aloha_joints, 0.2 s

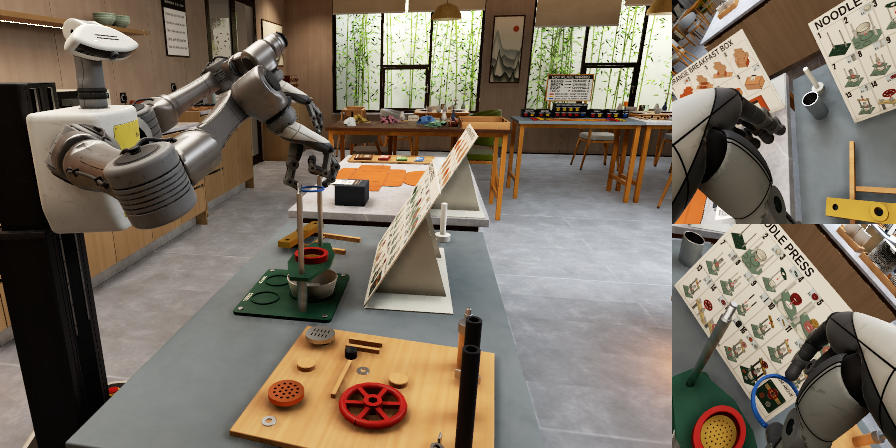R joints 60 74 -36 138 70 -88 64, 556 -243 260, 1 0 -100, 99 16 1, 29, tips 14 18 123, 17 79 123, 7 48 70, -11 46 62. L joints 99 76 -66 112 -95 84 -120, 552 200 334, 0 0 -100, -100 0 0, 104, tips 9 10 133, 25 -112 135, 6 -113 135, -11 -113 131. Torso joints 600. Base. Camera 470 -1282 492, 12 95 -29, 99 -13 -1
[1.727, 1.328, -1.149, 1.961, -1.665, 1.462, -2.091, 1.00, 0.009, 0.010, 0.133, 0.025, -0.112, 0.135, 0.006, -0.113, 0.135, -0.011, -0.113, 0.131, 1.041, 1.294, -0.629, 2.400, 1.215, -1.537, 1.117, 0.28, 0.014, 0.018, 0.123, 0.017, 0.079, 0.123, 0.007, 0.048, 0.070, -0.011, 0.046, 0.062, 0.600, 0.000, 0.000, 0.000]

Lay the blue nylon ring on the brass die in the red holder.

[1.727, 1.328, -1.149, 1.962, -1.666, 1.462, -2.091, 1.00, 0.009, 0.010, 0.133, 0.025, -0.112, 0.135, 0.006, -0.113, 0.135, -0.011, -0.113, 0.131, 0.953, 1.269, -0.672, 2.439, 1.103, -1.497, 1.137, 0.13, 0.014, 0.023, 0.122, 0.017, 0.075, 0.122, 0.007, 0.048, 0.070, -0.011, 0.046, 0.062, 0.600, 0.000, 0.000, 0.000]
